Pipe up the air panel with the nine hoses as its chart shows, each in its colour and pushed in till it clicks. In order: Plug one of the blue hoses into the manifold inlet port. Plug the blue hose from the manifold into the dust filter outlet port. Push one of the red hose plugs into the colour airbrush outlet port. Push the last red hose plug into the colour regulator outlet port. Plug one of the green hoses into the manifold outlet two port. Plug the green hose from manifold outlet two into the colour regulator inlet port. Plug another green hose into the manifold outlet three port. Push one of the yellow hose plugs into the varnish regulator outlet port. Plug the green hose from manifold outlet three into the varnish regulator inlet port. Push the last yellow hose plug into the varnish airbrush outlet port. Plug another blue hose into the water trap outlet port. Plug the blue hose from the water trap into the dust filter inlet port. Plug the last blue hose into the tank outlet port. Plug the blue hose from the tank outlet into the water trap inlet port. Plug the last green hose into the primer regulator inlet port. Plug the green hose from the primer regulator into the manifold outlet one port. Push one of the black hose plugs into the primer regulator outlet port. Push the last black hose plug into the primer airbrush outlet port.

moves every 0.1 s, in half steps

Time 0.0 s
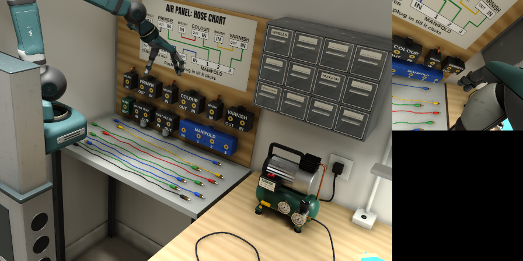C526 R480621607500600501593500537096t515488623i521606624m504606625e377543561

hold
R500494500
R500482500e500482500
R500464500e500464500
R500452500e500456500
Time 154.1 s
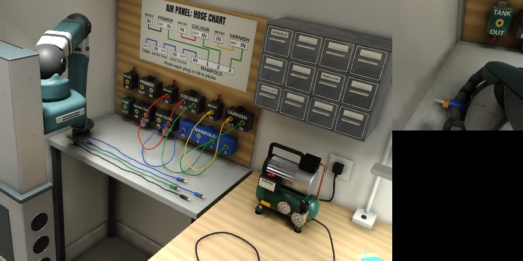C526 R388726681454580538566502575002t518533606i518558608m507543566e396598652

R548428523491528518500
R556420525489532520500
R558418525488534522500t500503498i501496498m500501499
R560420524488536522500t500504498i501495497m500501498
R563430520488538524500t500505498i501494497
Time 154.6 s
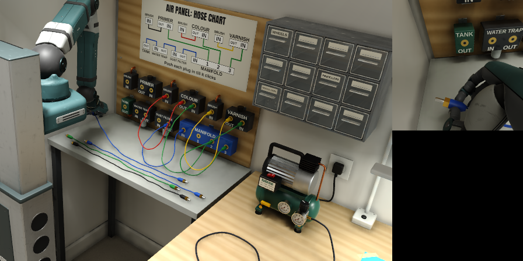C526 R400707688451575544581521554002t518534606i518558608m507544565e404573643

R566446515488540524500m500501498
R565476504489542526500t500506497i501493497
R564504494489544526500
R563518489490544524500
R561520487490544524500
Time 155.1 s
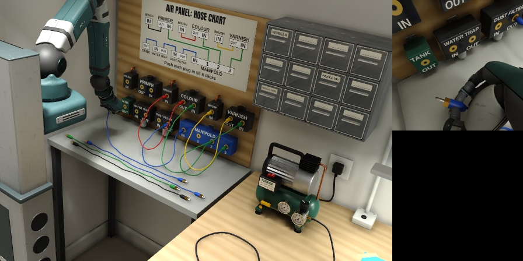C526 R419700689454568557587548512003t518534606i518557608m507545563e413565637

R562518485490544524500
R562518485488544522500
R561518487490544522500
R563518487491546520500
R563516489491546520500
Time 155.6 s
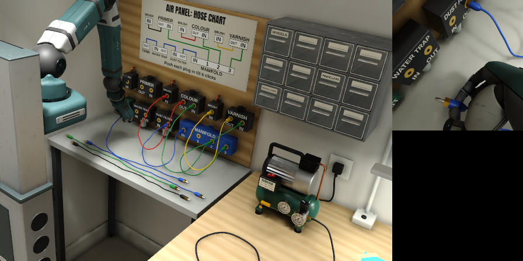C526 R435705686467565569570565472003t518534606i518557608m507545563e421568636

R561516495489544518500
R557514510492534515500
R552510524496522509500
R542508531497512503500
R533506533
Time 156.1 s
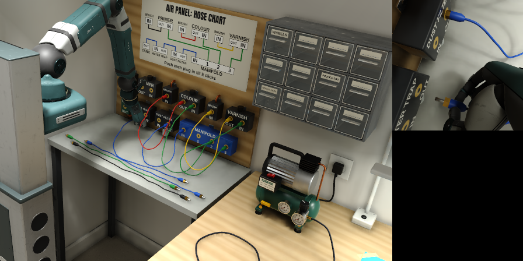C526 R448708690479566572552570451003t518534606i518557608m507545563e427573636

R519502521500502500500t500505498i501494497
Rt500503499i501496498
Rt500502499i501497498
Rm500500501
hold
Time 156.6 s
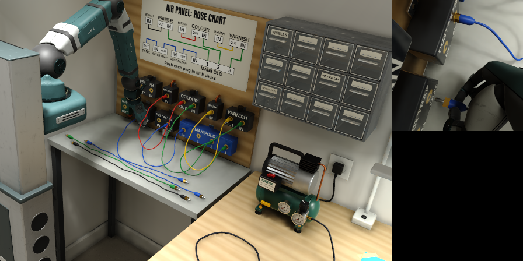C526 R452709693480566572551570450003t518534606i519558608m507545563e428574636

R505500505m500499502
R508498510498498500500
R508498510
R506498510
R503500505
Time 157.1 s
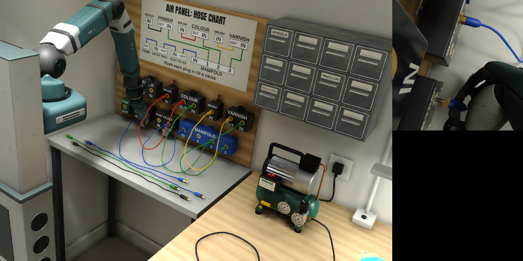C526 R453708695479567572551570450003t518534606i519558608m507544565e428575636

hold
hold
hold
hold
hold
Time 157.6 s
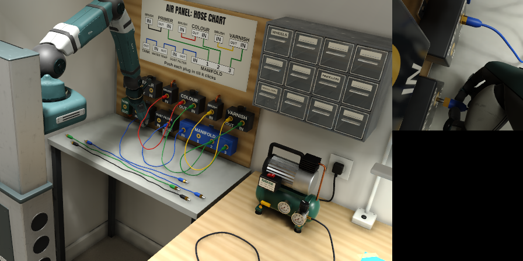C526 R453708696479567572551570450003t518534606i519558608m507544565e428575636

hold
hold
hold
hold
R502500500500502500500t500503498i501495498
R503500503502504500500t500507496i501492496
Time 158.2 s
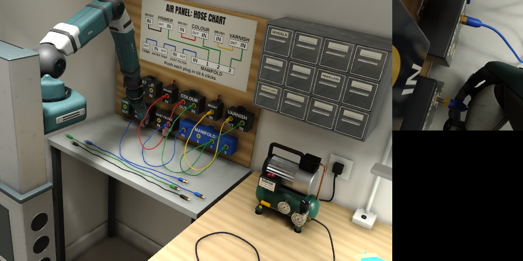C526 R453708696479566572551570450003t518534606i519558608m507544565e428575636

R503500503t501510495i502490495m500500499
Rm500501499
R503500503t502512494i502488493m500501498
R503498505t502514493i501486492
R507498512500502502500t502516491i501485491
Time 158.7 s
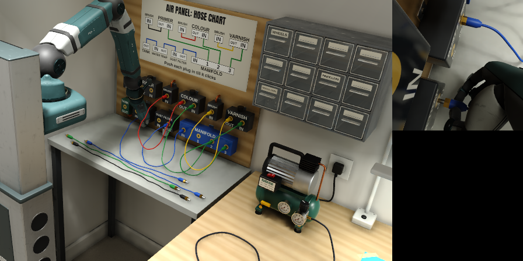C526 R454708696480566573550570450002t517534606i520557607m507545564e429575636

R511498521t503518489i503483489
R516498527500502502500t504520488i504482488
R515496529500502502500t504520487i503481487
R514496524i504481487
R512496519500500500500
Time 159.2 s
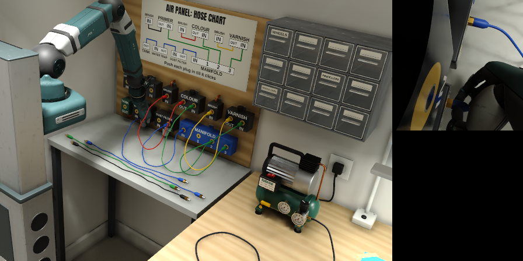C526 R456709699481566572548570448001t514535605i519557607m507545563e429577637

R508496517
hold
R507496514
R502498507
R499498498t504515492i503485491
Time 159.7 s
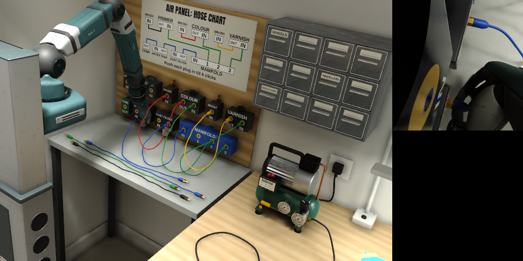C526 R456709699481567572548570448001t515535605i519557607m507545563e429577637

R499500498t501505497i501494497
Rt499499499i500501500
Rt499497500i499503500
R500500500t499495500i499504499
Rt501494502i499506500m500499505
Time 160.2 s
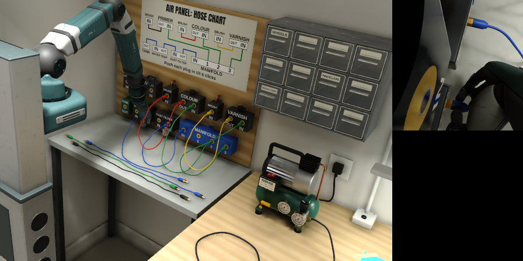C526 R456708699481567572548570448007t514531606i518561607m507545563e429577637

Rt503496500m500500506
Rt503500500i499502500m500500506
Rm500500506
Rt501501500i500499500
Rm500499504
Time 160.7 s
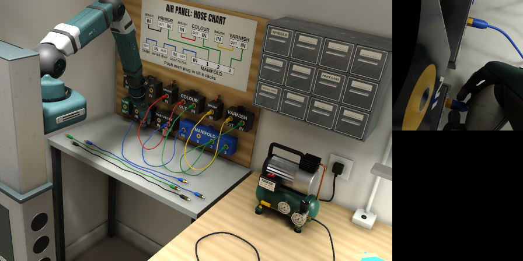C526 R456708699481567572548570448010t517530606i518564607m507544573e429577637

hold
hold
R501484480500502500500t501499500i500502500
R501468457500504500500m499500501
R486464434500500498500t500499500
